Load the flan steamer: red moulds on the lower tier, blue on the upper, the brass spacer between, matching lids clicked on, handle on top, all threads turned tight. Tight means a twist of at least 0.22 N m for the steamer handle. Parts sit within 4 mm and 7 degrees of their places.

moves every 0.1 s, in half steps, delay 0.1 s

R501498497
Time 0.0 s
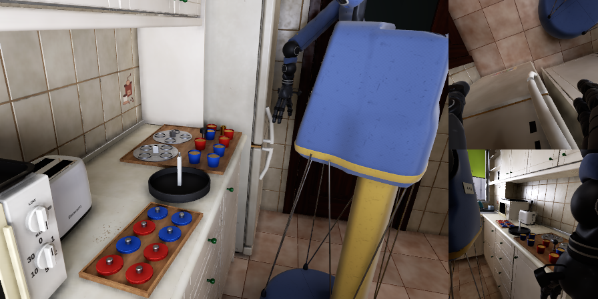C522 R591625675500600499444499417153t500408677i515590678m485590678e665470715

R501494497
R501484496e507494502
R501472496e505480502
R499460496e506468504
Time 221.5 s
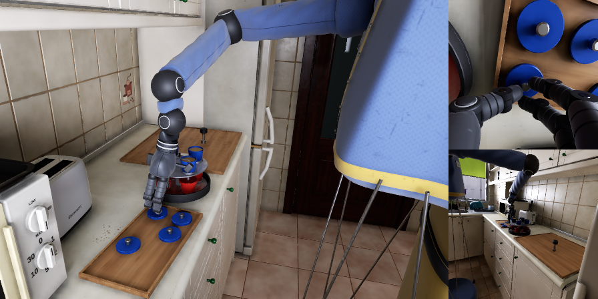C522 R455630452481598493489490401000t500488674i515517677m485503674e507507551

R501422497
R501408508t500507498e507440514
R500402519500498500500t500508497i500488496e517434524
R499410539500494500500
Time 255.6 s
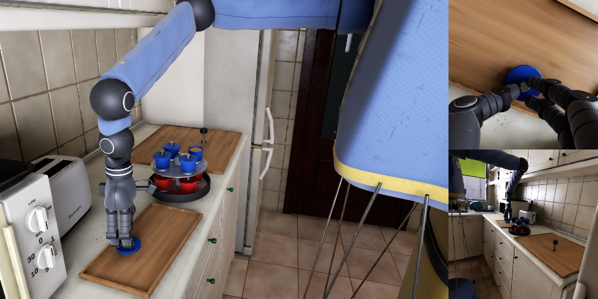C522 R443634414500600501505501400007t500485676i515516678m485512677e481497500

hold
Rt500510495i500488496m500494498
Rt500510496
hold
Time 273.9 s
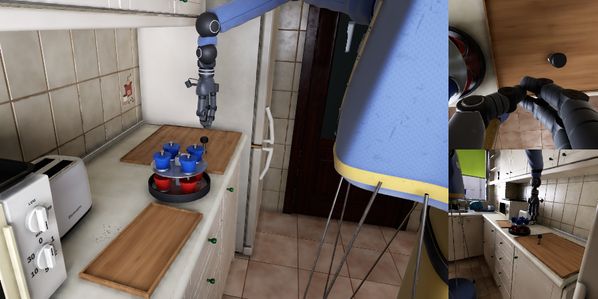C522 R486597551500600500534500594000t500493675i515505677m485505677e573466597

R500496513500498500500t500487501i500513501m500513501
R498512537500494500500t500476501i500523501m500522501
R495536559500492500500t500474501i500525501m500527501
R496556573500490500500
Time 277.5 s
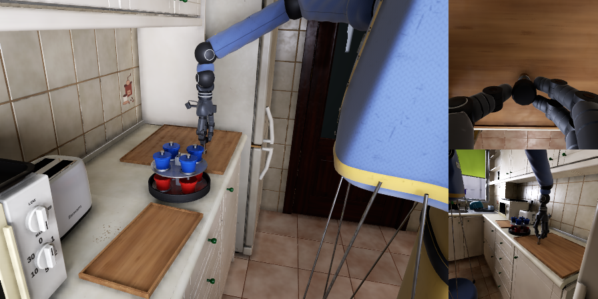C522 R484624573500600500524500597029t500473677i515524679m485524679e575483599

Rt500506498i500494498m500495498
Rt500512495i500490496m500491496
Rt500517494i500487496m500488496
Ri500488496
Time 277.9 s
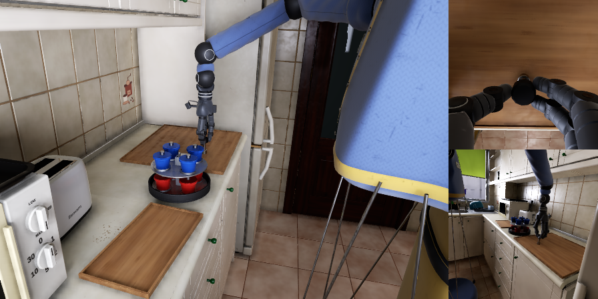C522 R484624573500600500524500597026t500474676i515522678m485522678e575484599

Ri500488496
hold
hold
R501480496
R499462490
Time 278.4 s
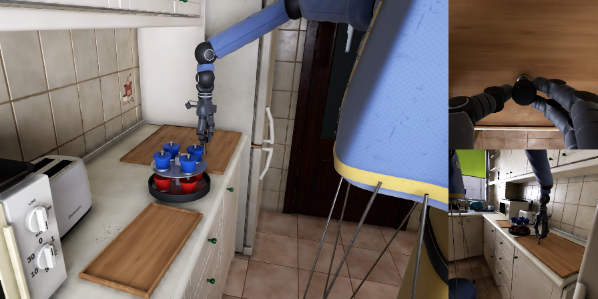C522 R484621573500600500524500597025t500475676i515522678m485522678e575483599

R493448462500490500500
R488442430500480500500e475472490
R482438407502476499500e462462484
R482440400500474500500e457464479
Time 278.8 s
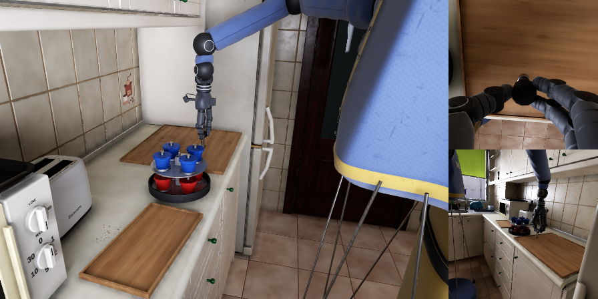C522 R482610558500600501511499599025t500475676i515522678m485522678e571476598

R482442396500472500500
R482438400499472498500
R484440400499472498500
R483440398497472499500
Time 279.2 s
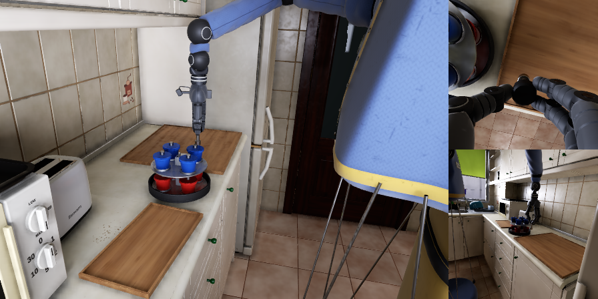C522 R478598538500600501490499599025t500475676i515522678m485522678e561469592

R483440398497474499500e449466469
R482442400500474500500e445462464
R481442397500472500500e444462462
R481446398499470498500e444470460
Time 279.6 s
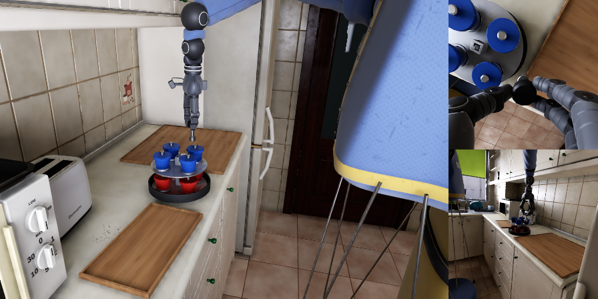C522 R475588520500600501473499596025t500475676i515522678m485522678e550461585

R486462405499470498500e443478459
R488484419500470500500e449490463
R492508448498476501500e467504478
R498524477498486501500
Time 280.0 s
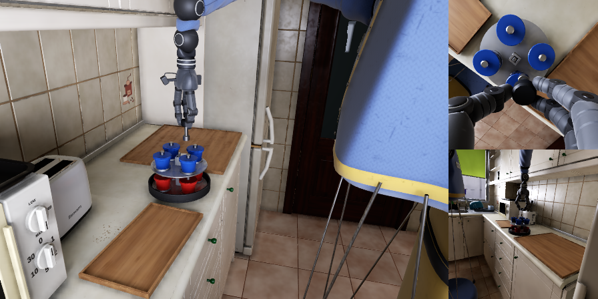C522 R472585504500600501454499589025t500475676i515522678m485522678e539457577

R501520496
hold
R503498497500500500500
R502496495
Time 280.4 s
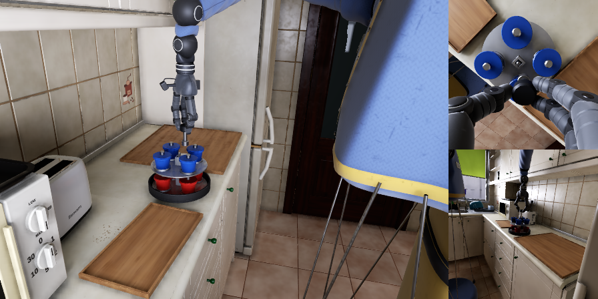C522 R472587503500600500452500588025t500475676i515522678m485522678e538459577

hold
hold
R494498489
R486500479
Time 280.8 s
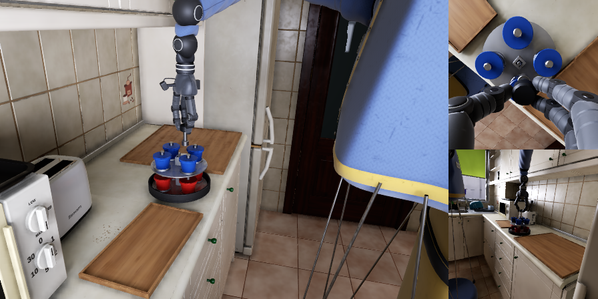C522 R471587503500600500452500588025t500475676i515522678m485522678e537459576

R479506469
R478512467499500498500
R486516477
R496518489
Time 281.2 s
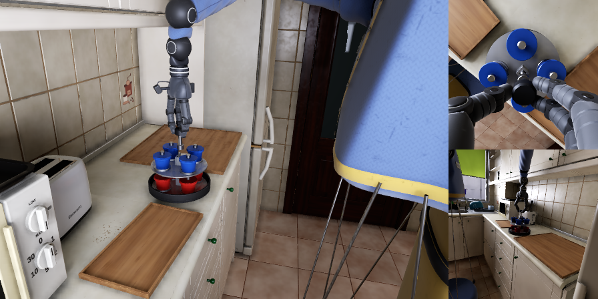C522 R467590497501600500452500588025t500475676i515522678m485522678e531461572

R501516497499500503500
R504514499
R502512499
R501510496
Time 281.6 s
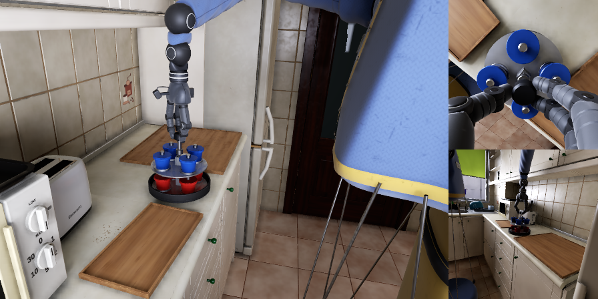C522 R468594498500600499452501588025t500475676i515522678m485522678e531464573

hold
R501500496
hold
hold
R501498496500522500500t500514496m500490497
